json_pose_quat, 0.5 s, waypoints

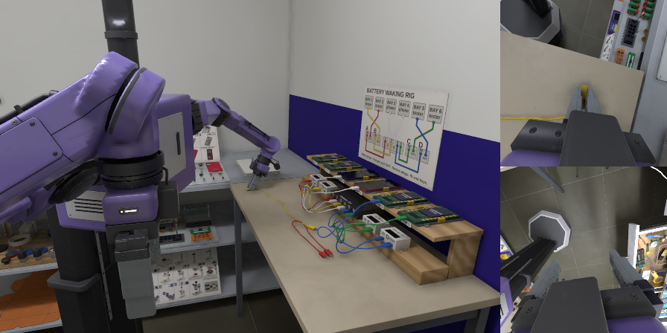R 279 -360 315, 0 0 -100, 42 -91 0, 94. L 166 710 17, -38 -24 -89, -53 85 0, 12. Base. Camera 479 -656 556, -22 93 -30, 97 22 -1
{"right": {"position": [0.279, -0.360, 0.315], "rotation": [0.001, -0.976, -0.216, -0.001], "gripper": 0.094}, "left": {"position": [0.166, 0.710, 0.017], "rotation": [0.222, 0.266, -0.936, 0.065], "gripper": 0.012}, "base": [0.000, 0.000, 0.000]}

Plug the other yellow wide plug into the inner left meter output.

{"left": {"gripper": 0.029}}
